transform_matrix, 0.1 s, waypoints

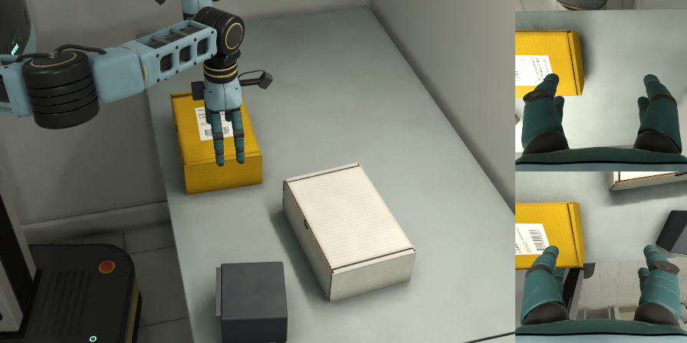R 516 -160 188, 0 -5 -100, 19 -98 5, 112, tips 19 -66 131, 19 66 131, -19 66 131, -19 -66 131. L 451 185 189, -1 5 -100, -18 98 5, 112, tips 19 66 131, 19 -65 131, -19 -66 131, -19 66 131. Base. Camera 576 -1136 1003, 0 73 -68, 100 -1 -1
right matrix: 0.982 0.187 0.005 0.516 0.187 -0.981 -0.052 -0.160 -0.005 0.052 -0.999 0.188; gripper: 0.112; thumb: 0.019 -0.066 0.131; index: 0.019 0.066 0.131; middle: -0.019 0.066 0.131; ring: -0.019 -0.066 0.131
left matrix: -0.983 -0.181 -0.010 0.451 -0.182 0.982 0.050 0.185 0.001 0.051 -0.999 0.189; gripper: 0.112; thumb: 0.019 0.066 0.131; index: 0.019 -0.065 0.131; middle: -0.019 -0.066 0.131; ring: -0.019 0.066 0.131
base: 0.000 0.000 0.000

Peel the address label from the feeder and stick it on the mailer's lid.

done
